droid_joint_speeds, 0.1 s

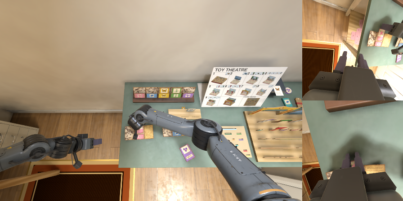R joints 44 -1 -89 62 -51 -51 131, 411 81 16, 26 2 -97, 6 -100 0, 16. L joints 65 83 -118 126 -26 -19 115, 268 300 136, 17 -31 -94, -1 -95 31, 36. Torso joints 743. Base. Head 0 69. Camera 216 0 890, 36 0 -93, 0 -100 0

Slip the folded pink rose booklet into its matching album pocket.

[-0.05, 0.06, 0.01, 0.15, -0.05, -0.10, 0.08, 0.83, 0.00, 0.00, 0.00, 0.00, 0.00, 0.00, 0.00, 0.62, 0.000, 0.000, 0.000, 0.00, 0.00, 0.00]
